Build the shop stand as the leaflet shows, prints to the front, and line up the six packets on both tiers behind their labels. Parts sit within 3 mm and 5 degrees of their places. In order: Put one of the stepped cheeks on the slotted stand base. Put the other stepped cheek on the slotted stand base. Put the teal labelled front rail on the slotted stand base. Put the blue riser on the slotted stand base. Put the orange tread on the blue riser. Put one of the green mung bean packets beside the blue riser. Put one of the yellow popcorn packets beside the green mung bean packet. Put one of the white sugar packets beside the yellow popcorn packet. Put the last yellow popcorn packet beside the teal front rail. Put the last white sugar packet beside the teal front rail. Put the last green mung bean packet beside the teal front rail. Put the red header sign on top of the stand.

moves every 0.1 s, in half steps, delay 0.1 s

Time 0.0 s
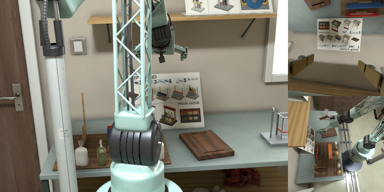C518 R517587656507548587400498509176e492458507

hold
B500500504
B500499513
B500498527
B500497541
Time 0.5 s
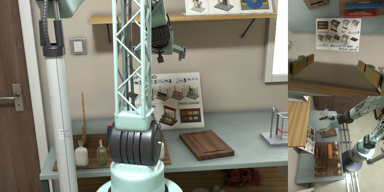C518 R514587657505548588400498507176e492458507

B500497553
B500496563
B499495571
B499495576
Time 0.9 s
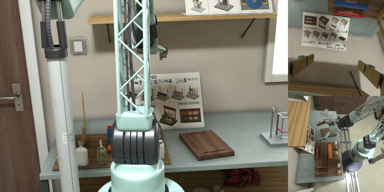C518 R489587659492548587400498492176e491458508

B499495579
B499495580
B498495578
B498495573
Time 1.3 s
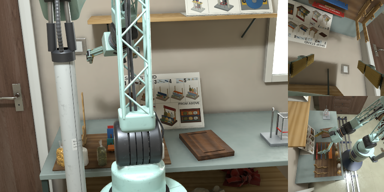C518 R454587654473548583405498470176e489458507

B498496565
B498497555
B499498544
B499498531
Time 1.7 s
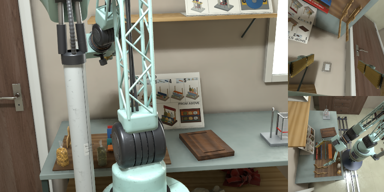C518 R428587644459548577411498454176e489458506

B499499517
hold
hold
hold
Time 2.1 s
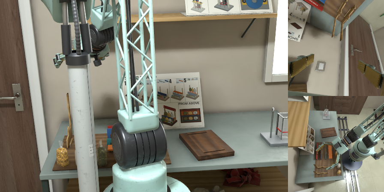C518 R422587641455548575414498449176e488458505

hold
hold
hold
R500510500e500510500
R500528500e500528500
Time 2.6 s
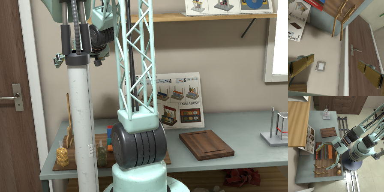C518 R422587641454548575414498449176e488458506

R500544500e498542502
R500550500e499546504
R500546500e498546502
R500538500e503544493
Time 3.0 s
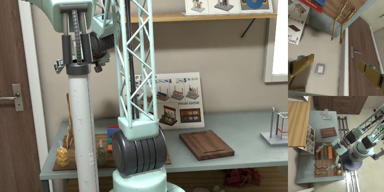C518 R422595641454548575414498449176e488465507

R500520500e502526491
hold
R500498500
hold
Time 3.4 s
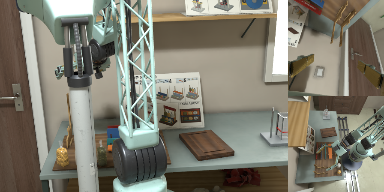C518 R422600642454548575414498449176e488471506

hold
R491522506490504500460
R482544510480508500460
R473568510471512498460
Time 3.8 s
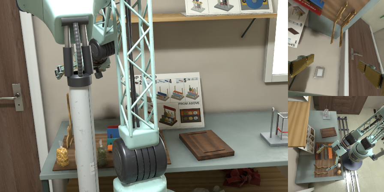C518 R422601641455549574414497450176e488470507

R477578499466512495500
R487582486464512493460
R499580478463514489460
R510572469465514489460
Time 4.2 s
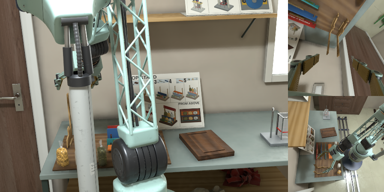C518 R417616642462566565409488459136e482472517

R513566465467512487460
R519564461469512486460
R517564456468514484460
R516558458470516484460
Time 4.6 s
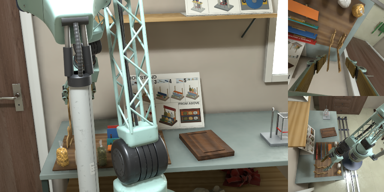C518 R420630635474582551405488471079e478473523

R513552463474516483463
R504540473478514484500
R493532487485512487500
R470526502490510492500
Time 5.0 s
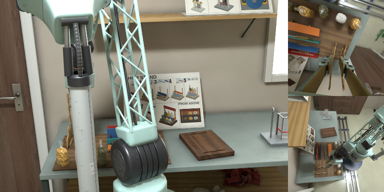C518 R423641628488592537402494484028e473474529

R443528520495508495500
R423536534497508496500
R420548539501508496500
R441548531502506498500
